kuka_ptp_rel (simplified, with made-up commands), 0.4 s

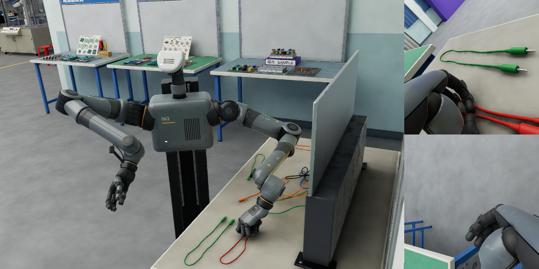R joints 111 82 -112 130 -127 71 57, 542 -241 204, 97 4 -23, -17 -55 -82, 37, tips 17 20 124, 26 73 124, 6 74 125, -13 40 67. L joints 22 69 -35 109 90 -53 -38, 519 245 -3, 0 0 -100, -40 92 0, 0, tips 18 -37 104, 25 -53 105, 6 -44 69, -13 -40 61. Torso joints 661. Base. Camera 1688 90 921, -92 0 -39, 3 100 -6

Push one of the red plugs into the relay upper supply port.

R: PTP_REL {A1 0.00, A2 0.28, A3 -0.08, A4 0.14, A5 -0.10, A6 -0.11, A7 -0.06}
R: GRIP(36.5)
L: PTP_REL {A1 2.85, A2 -0.06, A3 1.34, A4 -0.79, A5 5.05, A6 -5.91, A7 -6.29}
L: SET_thumb({thumb_x -0.1, thumb_y -3.6, thumb_z -0.1})
L: SET_index({index_x -0.3, index_y 3.8, index_z -0.3})
L: SET_middle({middle_x 0.0, middle_y -0.1, middle_z -3.8})
L: SET_ring({ring_x 0.0, ring_y -0.5, ring_z -1.9})
